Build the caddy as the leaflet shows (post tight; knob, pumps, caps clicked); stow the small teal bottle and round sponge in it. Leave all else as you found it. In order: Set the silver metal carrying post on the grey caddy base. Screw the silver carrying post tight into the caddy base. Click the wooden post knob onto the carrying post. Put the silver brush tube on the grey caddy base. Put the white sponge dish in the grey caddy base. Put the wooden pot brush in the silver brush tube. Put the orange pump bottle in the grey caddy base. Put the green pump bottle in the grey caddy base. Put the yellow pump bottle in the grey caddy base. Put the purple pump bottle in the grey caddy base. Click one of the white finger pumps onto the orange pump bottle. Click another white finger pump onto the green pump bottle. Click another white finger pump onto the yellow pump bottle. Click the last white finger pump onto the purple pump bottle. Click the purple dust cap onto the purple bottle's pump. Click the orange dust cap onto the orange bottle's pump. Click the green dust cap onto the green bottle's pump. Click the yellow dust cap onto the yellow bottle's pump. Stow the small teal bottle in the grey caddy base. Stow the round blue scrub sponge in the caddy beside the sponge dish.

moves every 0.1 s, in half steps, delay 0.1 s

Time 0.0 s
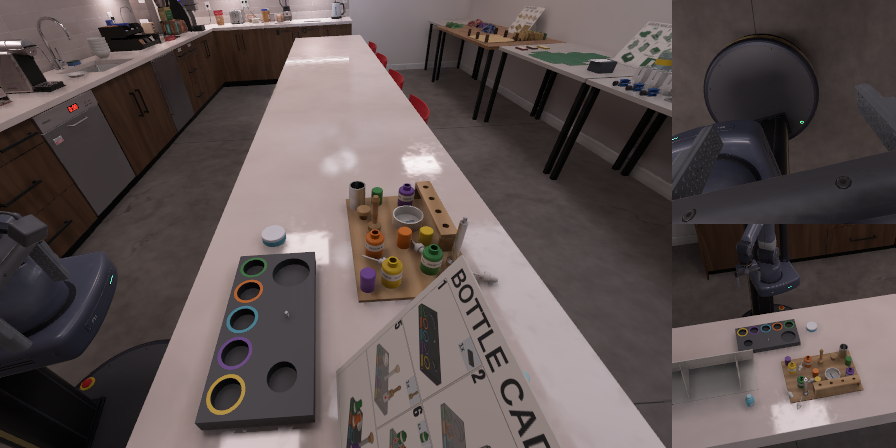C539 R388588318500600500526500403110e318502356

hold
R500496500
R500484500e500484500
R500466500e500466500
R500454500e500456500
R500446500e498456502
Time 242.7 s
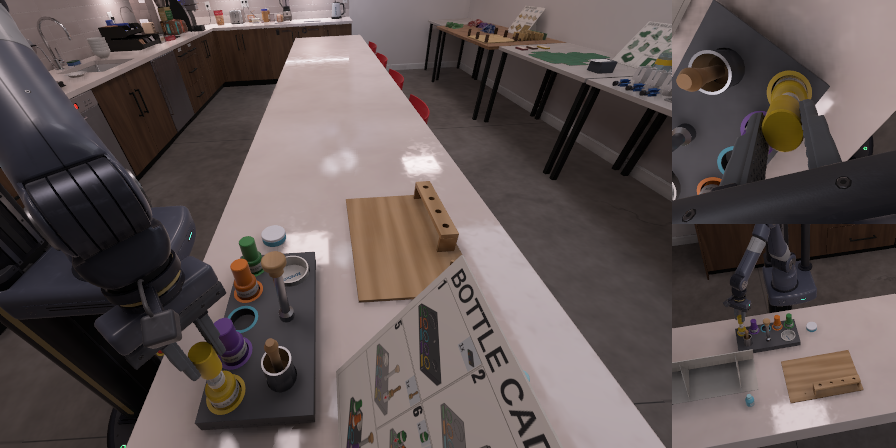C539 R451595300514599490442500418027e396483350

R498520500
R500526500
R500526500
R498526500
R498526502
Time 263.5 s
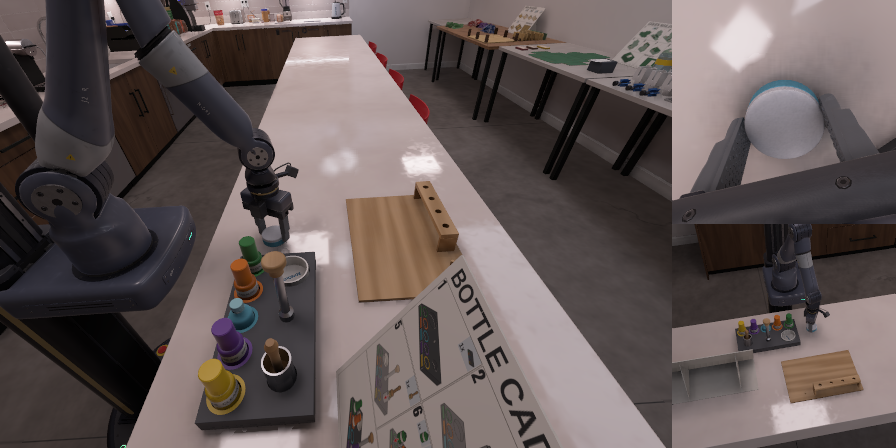C539 R454625396500600500591500458058e419491385

hold
R498500500500500500497
R498500500
R500500498500500500497
hold
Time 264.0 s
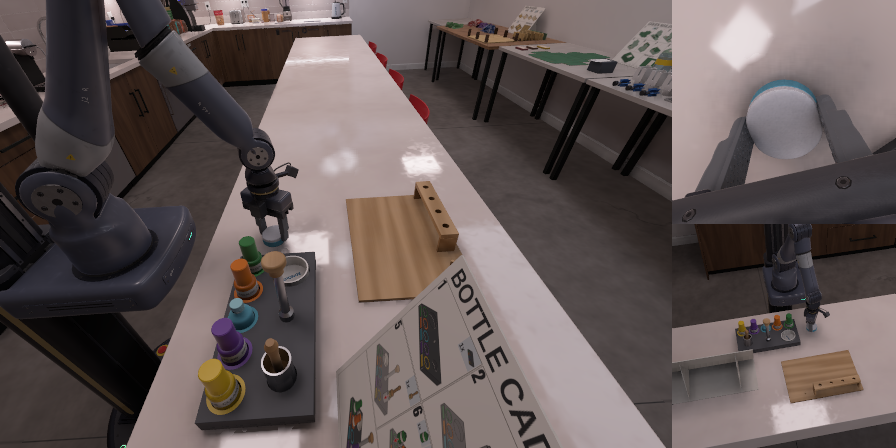C539 R454625396500600500591500458051e419491385

hold
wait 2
R500476498500500500497
R501454494500502500496
R510442474500512500500
R521442449500522500500
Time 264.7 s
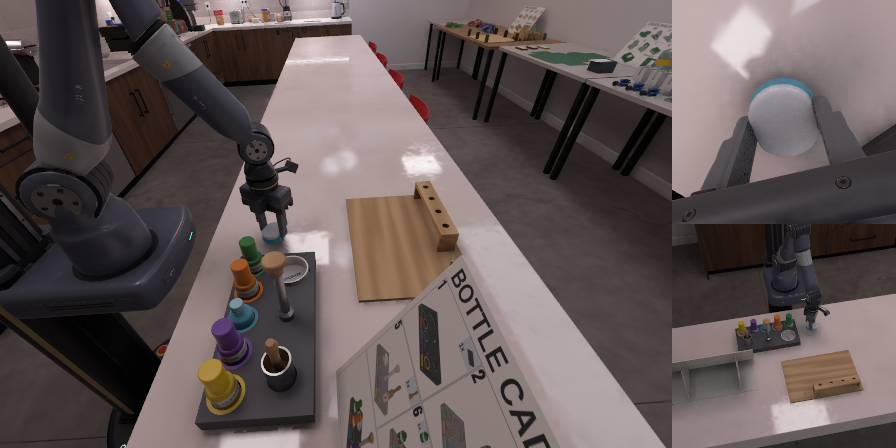C539 R454620395500600500590500457047e415488384

R528452432500528500500
R531466425500530500500
R535472423500532500500
R535472421500534500500
R534472419498534498500
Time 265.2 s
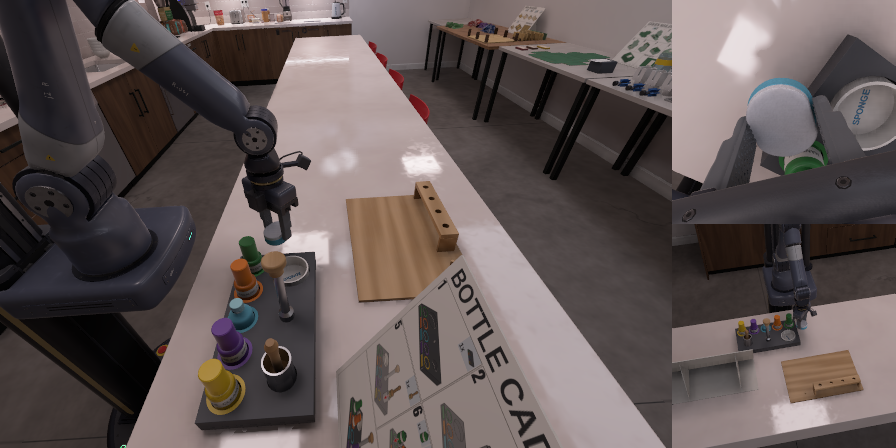C539 R461608378500600500577501436047e409484374

R531478423498530498500
R524496441500524500500
R515514459500518500500
R509514480
R501504494498502500500
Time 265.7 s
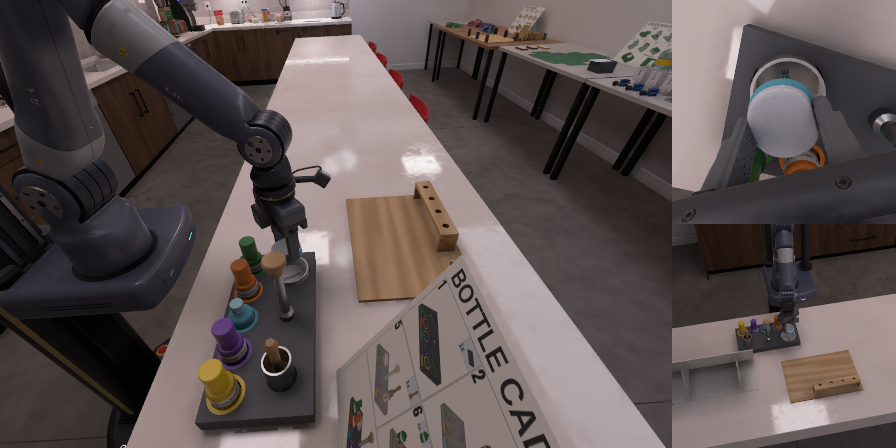C539 R469606361500600501558501419047e412486367

hold
hold
R500500500
hold
R498502500
R494508503
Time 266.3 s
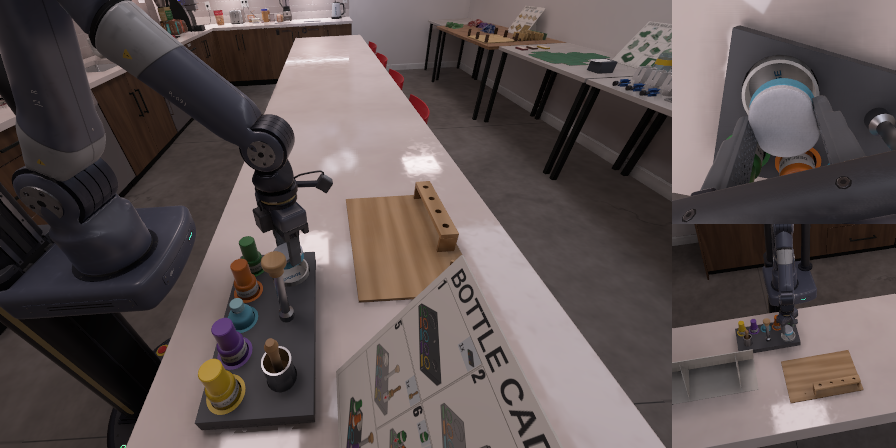C539 R469606360500600500557500418047e413486367

R494518503
R496530503
R498538500
R498538500
R500528498
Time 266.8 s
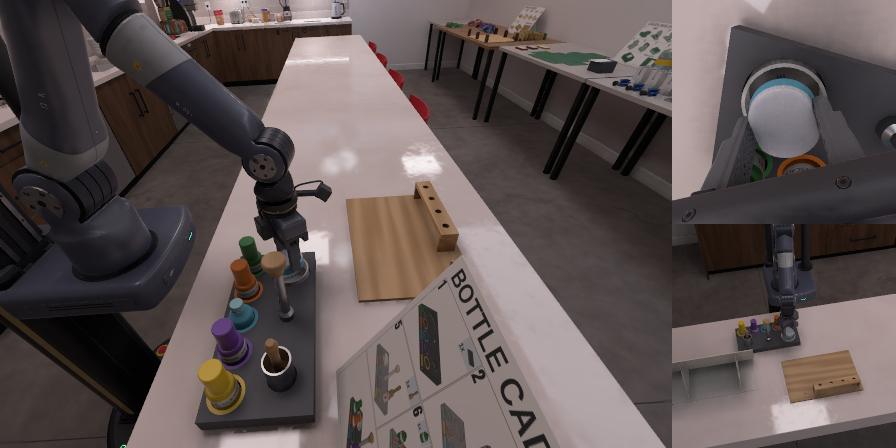C539 R469613361500600500557500418047e417488366

R500514498
R498506498500500500522
R498502500
hold
hold
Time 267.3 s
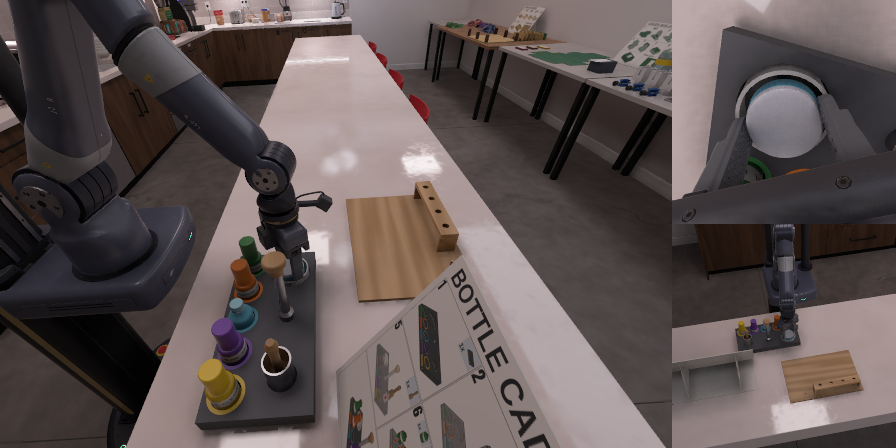C539 R469617361500600500557500418060e420490366

hold
hold
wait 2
R500472498
R500442498
R498416500
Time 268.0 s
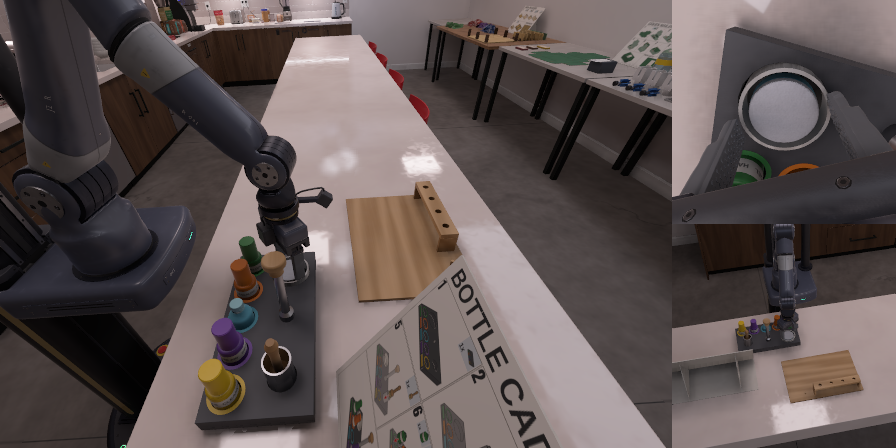C539 R469613361500600500557500418069e419489366

R498404500
R495396495500502500500
R492398487500504500500
R481404473500508500500
R468412459500512500500
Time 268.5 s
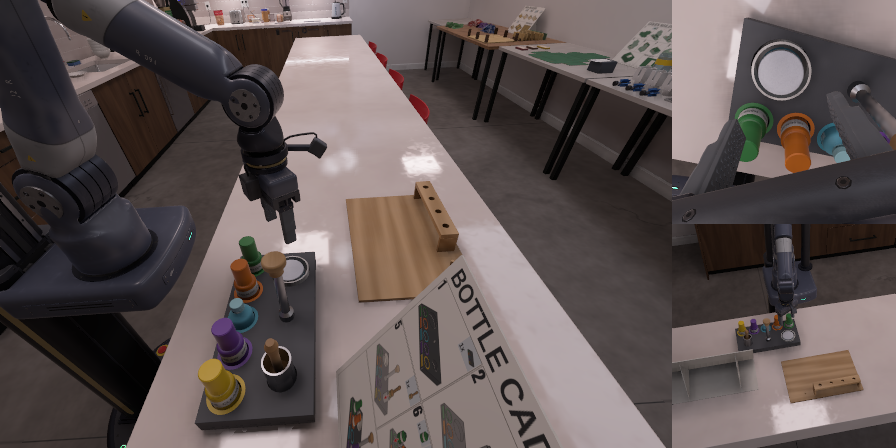C539 R467587359500600500556500417069e400481368

R456428445500516502500
R445440433500520502500
R440450425500522500500
R440456423500522500500
R440460423500522502500
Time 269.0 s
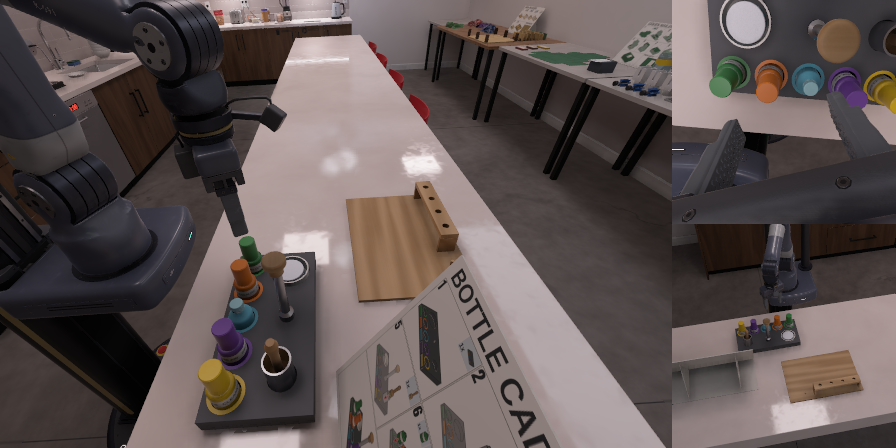C539 R454569342501600500540500409069e382478368

R442466427498520502500
R453488439498516500500
R466508457498512500500
R482512477
R492506491500504502500
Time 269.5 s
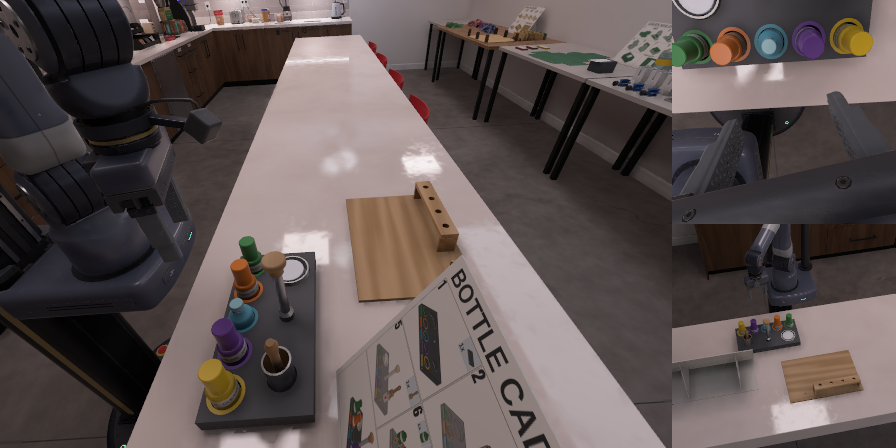C539 R441565327500600500526500404069e375477370

hold
R500500500500500500500
hold
hold
hold
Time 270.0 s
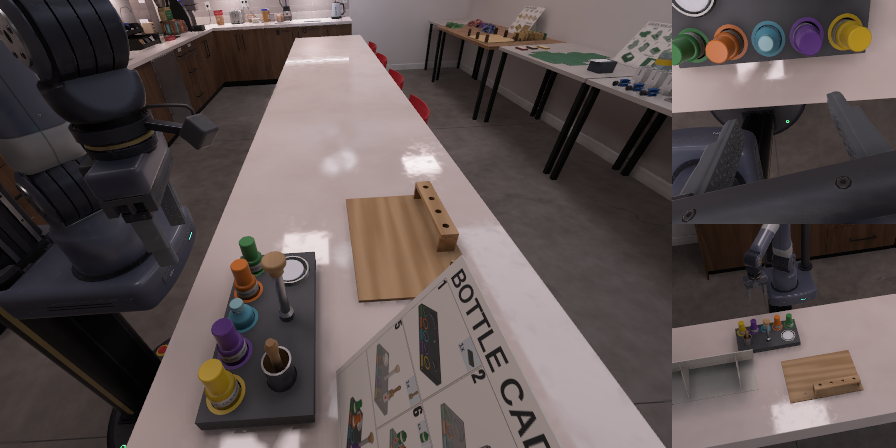C539 R441565327500600500526500403069e375477369

hold
hold
hold
hold
hold
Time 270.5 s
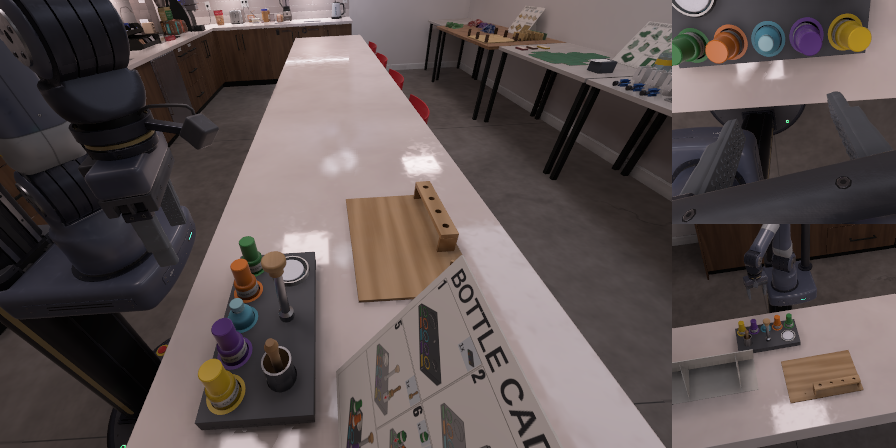C539 R441565327500600500526500403069e375477369

done
